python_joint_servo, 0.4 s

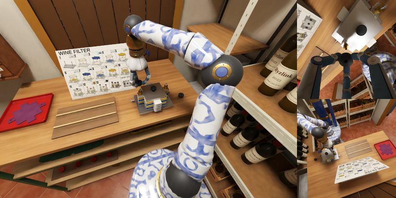R joints 49 36 89 85 -36 94 -156, 487 47 195, -1 0 -100, -98 -22 1, 28, tips 0 -23 146, 19 11 145, -19 11 145. Torso joints 419. Base. Camera 16 129 592, 65 -18 -74, -27 -96 0
arm.servo_j([0.856, 0.635, 1.545, 1.485, -0.634, 1.632, -2.718])
arm.gripper.move(0.028)
arm.move_thumb(0.000, -0.023, 0.146)
arm.move_index(0.019, 0.011, 0.145)
arm.move_middle(-0.019, 0.011, 0.145)
torso.move(0.419)
base.move(0.000, 0.000, 0.000)

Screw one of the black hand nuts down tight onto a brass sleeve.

arm.servo_j([0.840, 0.650, 1.531, 1.460, -0.655, 1.646, -2.755])
arm.gripper.move(0.013)
arm.move_thumb(0.000, -0.008, 0.139)
arm.move_index(0.002, 0.000, 0.136)
arm.move_middle(-0.002, 0.000, 0.136)
